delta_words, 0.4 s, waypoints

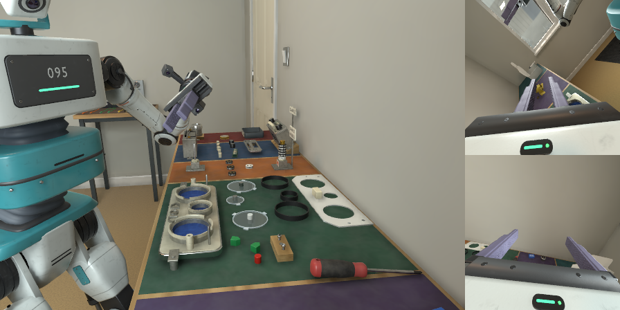R -205 -101 328, 100 7 6, 6 -11 -99, 128. L -127 126 684, -9 22 -97, -76 61 21, 33. Base. Camera 395, -1 29 96, 100 3 0

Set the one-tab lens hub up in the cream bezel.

R tipaway 0 L left 22 down 29 near 22 tipaway 5 cw 14 tipright 25 close 8 B500500500
